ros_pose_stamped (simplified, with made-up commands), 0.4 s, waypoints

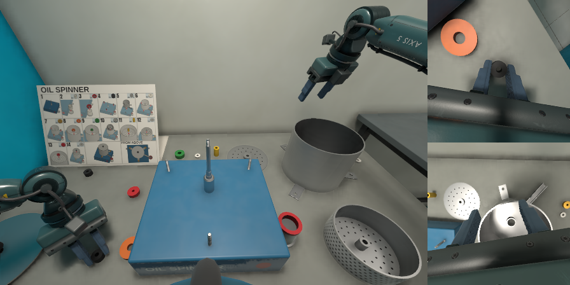R 638 -339 261, 33 8 -94, 25 -97 1, 65. L 288 274 17, -28 -24 -93, -64 77 0, 25. Base. Head -2 38. Camera 116 -3 486, 79 -3 -62, -3 -100 0
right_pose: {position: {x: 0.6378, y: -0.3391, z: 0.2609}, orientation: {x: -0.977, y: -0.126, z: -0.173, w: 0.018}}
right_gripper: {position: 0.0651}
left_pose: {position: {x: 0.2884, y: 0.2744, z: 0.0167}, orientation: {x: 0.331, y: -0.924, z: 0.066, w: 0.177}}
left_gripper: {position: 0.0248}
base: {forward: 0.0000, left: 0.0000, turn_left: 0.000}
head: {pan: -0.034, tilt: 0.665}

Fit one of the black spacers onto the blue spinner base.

left_pose: {position: {x: 0.2889, y: 0.2575, z: 0.1113}, orientation: {x: 0.331, y: -0.925, z: 0.066, w: 0.176}}
left_gripper: {position: 0.0170}
head: {pan: -0.033, tilt: 0.665}
